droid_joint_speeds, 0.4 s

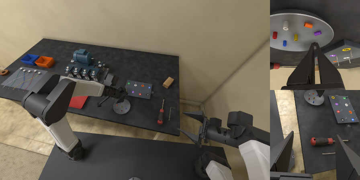R joints -21 -46 148 70 33 91, 215 -181 224, 38 75 -54, 92 -36 15, 75. L joints 20 15 128 7 68 -33, 395 134 27, 31 -51 -81, 85 52 0, 5. Camera 26 7 696, 57 6 -82, 10 -99 0

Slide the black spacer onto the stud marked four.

[0.00, 0.00, 0.00, 0.00, 0.00, 0.00, 0.00, 0.42, 0.60, -1.24, 1.58, 0.81, -0.13, 1.00]
